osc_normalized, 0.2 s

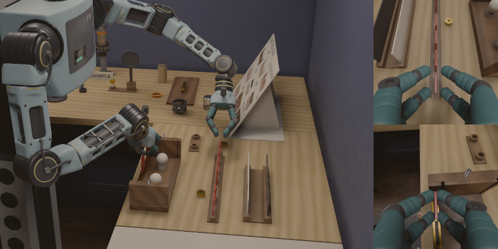R 269 99 73, 0 66 -75, 100 1 0, 0, tips 19 -9 131, 19 8 131, -19 8 131, -19 -8 131. L 488 195 103, 5 -64 -77, -100 -9 0, 14, tips 18 15 131, 19 -15 131, -19 -15 131, -19 15 131. Base. Camera 669 -1361 895, -17 88 -44, 98 19 1

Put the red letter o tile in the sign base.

[0.000, 0.000, 0.000, 0.000, 0.000, 0.000, 0.89, 0.000, -0.035, 0.002, 0.000, 0.024, 0.001, 0.000, 0.036, 0.002, 0.000, -0.023, 0.001, 0.000, 0.000, 0.000, 0.000, 0.000, 0.000, 0.75, 0.000, 0.000, 0.000, 0.000, 0.000, 0.000, 0.000, 0.000, 0.000, 0.000, 0.000, 0.000, 0.000, 0.000, 0.000]
